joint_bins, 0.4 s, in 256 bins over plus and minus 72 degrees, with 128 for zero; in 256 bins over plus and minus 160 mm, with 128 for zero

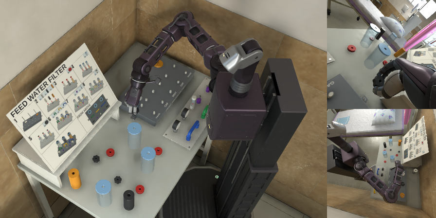R joints 78 72 -103 118 94 -37 -30, 396 -189 98, -1 0 -100, 39 92 0, 24, tips 12 20 104, 20 56 106, 5 57 105, -9 36 47, -18 35 43. Torso joints 676. Base. Camera 397 827 1475, -7 -59 -80, -100 3 7

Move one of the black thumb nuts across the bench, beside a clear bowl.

115 117 125 116 120 141 128 28 128 128 128 128 128 128 128 128 128 128 128 128 128 128 128 128 128 128 128
